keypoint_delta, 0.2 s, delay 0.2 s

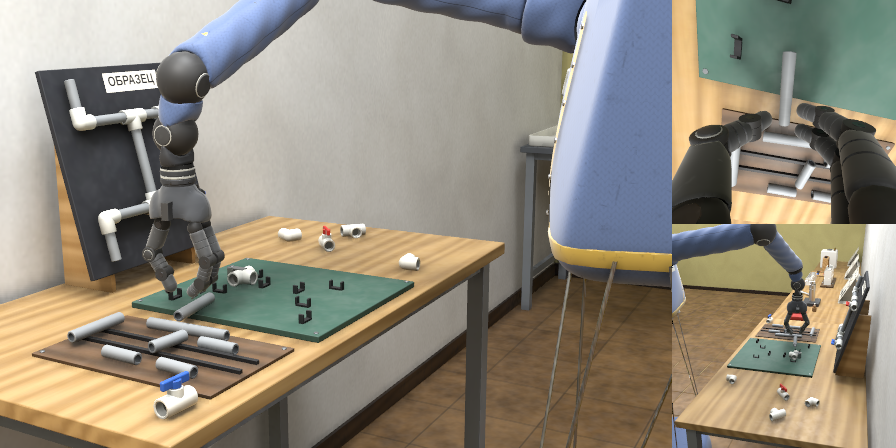R -273 445 1542, 0 100 1, 93 0 -36, 31, tips 0 -28 176, 15 26 178, -15 26 178. Base. Camera 514, 0 22 98, 100 1 0

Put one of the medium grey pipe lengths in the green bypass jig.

R499504497505501497497501501t500500500m500500500 B500500500
